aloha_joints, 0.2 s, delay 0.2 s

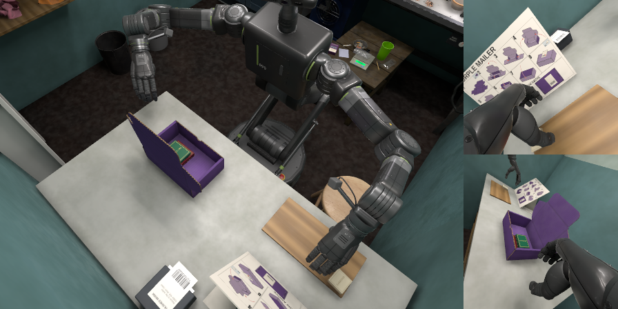R joints 81 62 -45 107 100 -69 -11, 505 -219 1013, 15 20 -97, 59 77 25, 51, tips 14 14 124, 21 80 125, 4 80 125, -12 81 122, -27 83 109. L joints 92 71 -56 74 83 -79 -4, 554 526 990, 0 -1 -100, -100 7 0, 73, tips 15 -3 125, 21 -91 126, 4 -90 126, -13 -91 122, -28 -93 108. Torso joints 191. Base. Camera 865 449 1804, -39 -32 -86, -67 74 2
[1.600, 1.241, -0.978, 1.289, 1.441, -1.372, -0.070, 0.76, 0.015, -0.003, 0.125, 0.021, -0.091, 0.126, 0.004, -0.090, 0.126, -0.013, -0.091, 0.122, -0.028, -0.093, 0.108, 1.410, 1.091, -0.794, 1.867, 1.740, -1.200, -0.186, 0.53, 0.014, 0.014, 0.124, 0.021, 0.080, 0.125, 0.004, 0.080, 0.125, -0.012, 0.081, 0.122, -0.027, 0.083, 0.109, 0.191, 0.000, 0.000, 0.000]

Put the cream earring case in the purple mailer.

[1.602, 1.188, -0.936, 0.910, 1.463, -1.357, -0.423, 0.77, 0.015, -0.003, 0.125, 0.021, -0.090, 0.125, 0.004, -0.091, 0.126, -0.013, -0.091, 0.122, -0.028, -0.093, 0.108, 1.411, 1.091, -0.794, 1.867, 1.740, -1.200, -0.186, 0.54, 0.015, 0.013, 0.124, 0.021, 0.080, 0.125, 0.004, 0.080, 0.125, -0.012, 0.080, 0.122, -0.027, 0.083, 0.109, 0.191, 0.000, 0.000, 0.000]
